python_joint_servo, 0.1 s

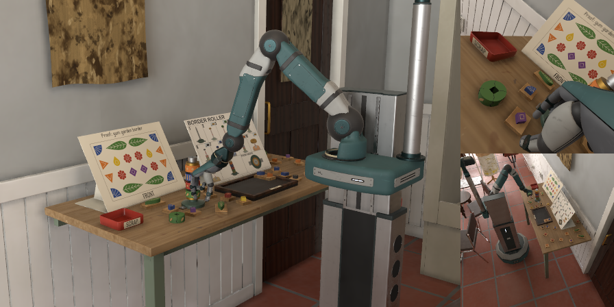R joints 70 38 124 -19 12, 246 -458 67, 11 5 -99, 18 -98 -3, 20, tips 15 22 125, 16 72 126, 6 43 74. Torso joints 736. Base. Camera 1644 893 674, -74 -64 -23, -66 75 0
arm.servo_j([1.229, 0.668, 2.170, -0.324, 0.208])
arm.gripper.move(0.020)
arm.move_thumb(0.015, 0.022, 0.125)
arm.move_index(0.016, 0.072, 0.126)
arm.move_middle(0.006, 0.043, 0.074)
torso.move(0.736)
base.move(0.000, 0.000, 0.000)

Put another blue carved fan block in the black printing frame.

arm.servo_j([1.212, 0.750, 1.992, -0.258, 0.196])
arm.move_index(0.015, 0.072, 0.126)
arm.move_middle(0.006, 0.044, 0.074)
